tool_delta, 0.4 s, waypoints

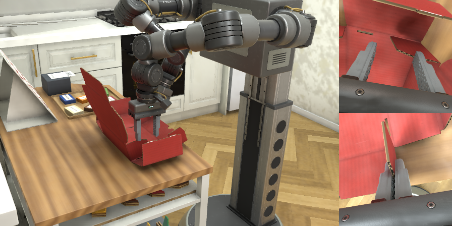R -72 612 1376, -42 86 -28, -51 3 86, 2. L -64 567 1103, -1 100 0, -85 -1 -53, 55. Base. Camera 657, 1 41 91, 100 -1 0

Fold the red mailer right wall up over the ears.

R507499500496486496498 L500500504500500501499 B500500500
